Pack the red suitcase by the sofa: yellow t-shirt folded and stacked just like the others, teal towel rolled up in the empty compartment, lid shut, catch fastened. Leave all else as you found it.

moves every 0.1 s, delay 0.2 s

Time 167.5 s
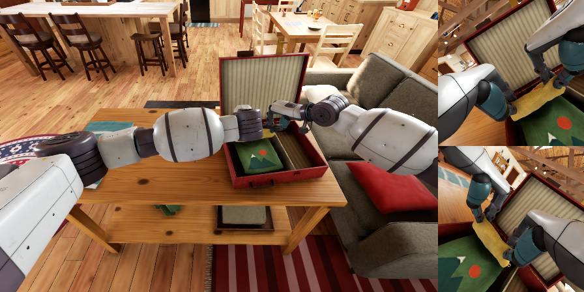C545 R560626410484594530440467573001t526540653i530563655m506559654e652582283 L531626404504594534510533406002t519460653i531438655m504437655e419583327 E500545

R501506491 L501506492501500500500
R501504494 L501505495
R502502497 L500503497
hold
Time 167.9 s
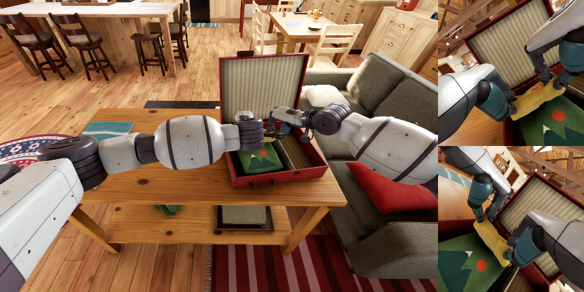C545 R560628407483594531440466572001t526540653i530563655m506559654e654582280 L532629401504593535510535407002t519460653i531438655m504437655e419586326 E500545

R500500499501500500500
hold
R500500499500500500500
R501500500
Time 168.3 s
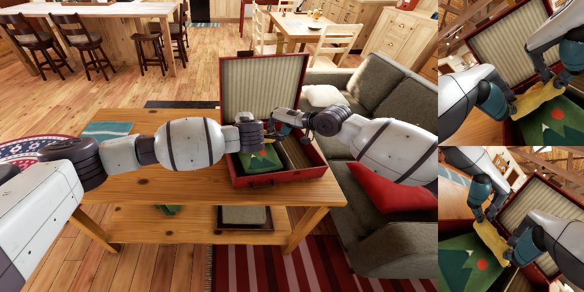C545 R560629406483593532440465572001t526540653i530563655m506559654e654582280 L532630400504593535510535407002t519460653i531438655m504437655e419586325 E500545

hold
hold
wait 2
R500502497 L500501498
R501504495 L501503496501500501500
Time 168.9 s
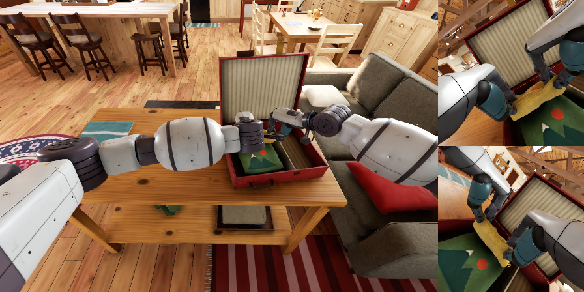C545 R561629406483594531440465572001t526540653i530563655m506559654e654582280 L532630400504593535510535407002t519460653i531438655m504437655e419586326 E500545

R502506492501500500500e505498493 L501506492
R502507490 L502507490502500500500
R502508487502500501500 L502508488502500500500e499504498
R503510486 L502510487
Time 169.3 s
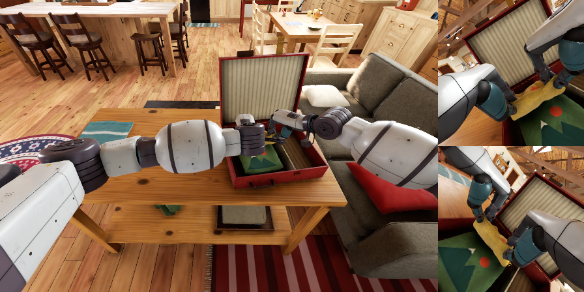C545 R561630404483593532440465572001t526540653i530563655m506559654e655582278 L532631398503593536509535407002t519460653i531438655m504437655e420587325 E500545

R504510486502500501500 L502510487502500501500
R503510486 L503511486
R503510485502499500500 L503510486502500500500
R502510485 L502510486
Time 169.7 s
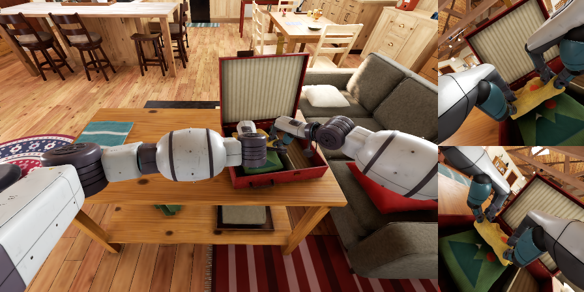C545 R562634398482592534441462571001t526540653i530563655m506559654e658583272 L533635393503592539509538408002t519460653i531438655m504437655e420590324 E500545

R503510485502500500500 L502510486502500500500e501506497
R503510486 L502510486502500501500
R503510485502500501500 L503510486502500501500
R503510486 L503510486
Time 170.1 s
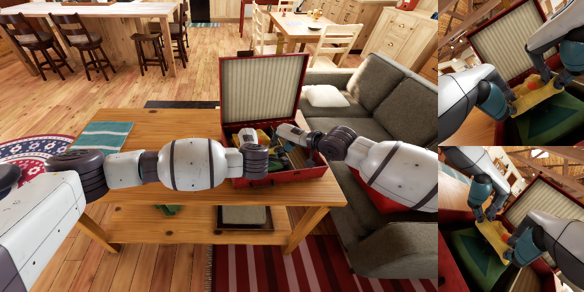C545 R563638394482591536440461570001t526540653i530563655m506559654e659584268 L534639388503591541509540409002t519460653i531438655m504437655e420593322 E500545

R503509487502500500500 L502509487501500500500
R502506489 L502507489502500501500
R501505491501499500500 L501506492
R501504494 L501504495
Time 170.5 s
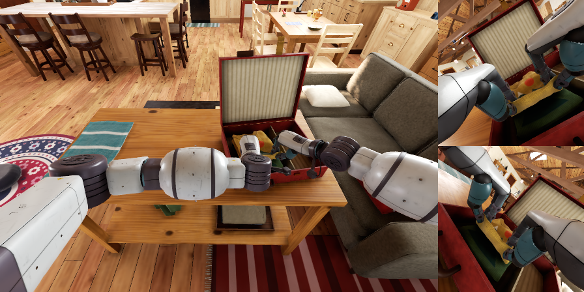C545 R564642388482590539441459569001t526540653i530563655m506559654e661586262 L535643382502590543509542410002t519460653i531438655m504437655e421597321 E500545

L500502498
Le499497501
hold
hold
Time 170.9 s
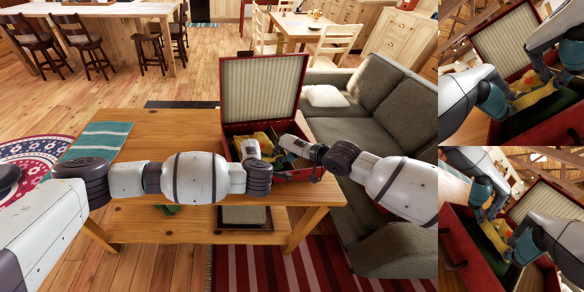C545 R565643386482590539440458568001t526540653i530563655m506559654e662585261 L536644381502590543509543410002t519460653i531438655m504437655e421598320 E500545

hold
hold
hold
hold
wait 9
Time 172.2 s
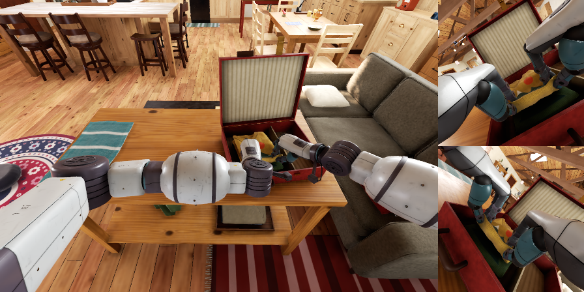C545 R565643386482590539440458569001t526540653i530563655m506559654e662585261 L536644381502590543509543410002t519460653i531438655m504437655e421597321 E500545

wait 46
R501500499 L500500499
R501501498 L500500498
R501501497 L500501497
R501501496 L500501497
R501501496 L500501496
R501501496 L501501496
R501501496 L501502496
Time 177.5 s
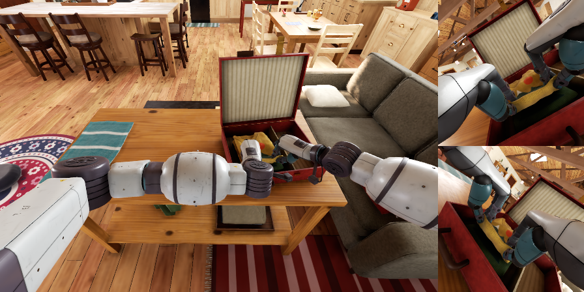C545 R565643385482590539440458569001t526540653i530563655m506559654e662585260 L536644380502590543509543410002t519460653i531438655m504437655e421598320 E500545

R501501497 L500502496
R501501497 L500501497
hold
L500500499
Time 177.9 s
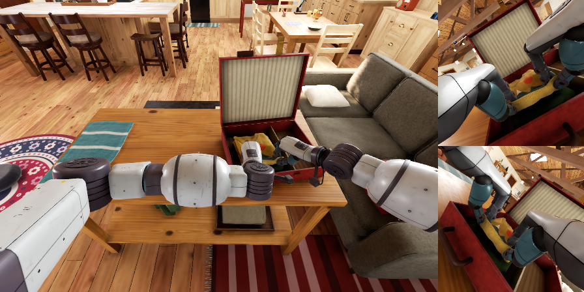C545 R565644384482590539440458569001t526540653i530563655m506559654e663585259 L536645378502590543509543410002t519460653i531438655m504437655e422598320 E500545

hold
hold
hold
hold
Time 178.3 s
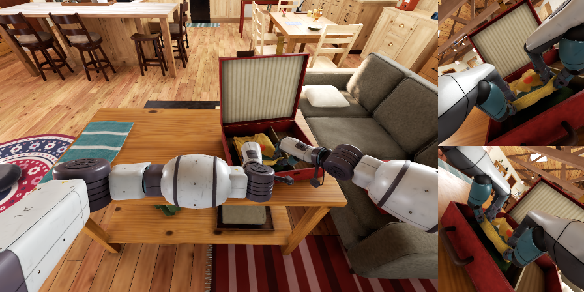C545 R565644384482590539440458569001t526540653i530563655m506559654e663585259 L536645378502590543509543410002t519460653i531438655m504437655e422599320 E500545

R500499501499500500500t500533487i498478490m500493495 L499499501499500499500t506466488i498521491m503510494
R500499502498500500500t497516494i499496497m499506499 L499498502498500499500t504483494i499503497m502497497
R500497503496500499500t496497499i500515500m500521501 L499497503496500499500t502503499i500484500m501488498
R500496502493500498500t495489500i499515499m501518500 L499497503494500499500t502511500i501478500m500481499
R500495502491500498500t496485501i500521499m501522501 L499495502492500499500t502514501i500479499m500481500
R499494502491500498500t498489501i500514499m500511500 L500494501490500498500t501512501i500486499e498493504
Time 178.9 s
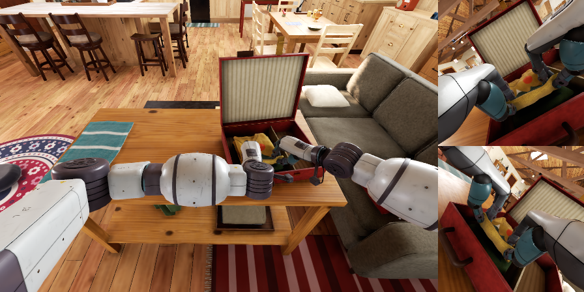C545 R565643384482592535440461570009t524542652i530571655m506572654e663583261 L536644378503592540509539409011t521459652i530429655m506428654e421598320 E500545

R499494502491500498500t499497501i500507500 L500493502490500498500t500503500i500496499m500496500e498492504
R500493502490500498500t500501500i500499500 L500493502490500498500i500501500e498493504
R500494502490500498500i500498500m500499500e497491514 L500494501491500498500m500502500e498495502
R499494501491500499500 L500494501491500498500t500499500
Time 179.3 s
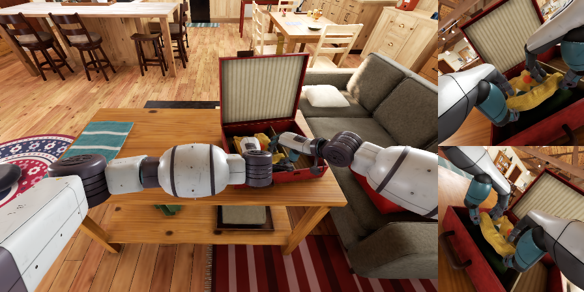C545 R565641384485596524439472574037t521529654i530587654m506586654e662580266 L536642379505596528510527404039t522471653i530412654m506413654e420595321 E500545

R499493501492500499500 L500493501492500498500
R500494500492500498500 L500494500492500498500
R500494500492500498500 L500494499492500498500
R500494500492500498500 L500493500492500499500
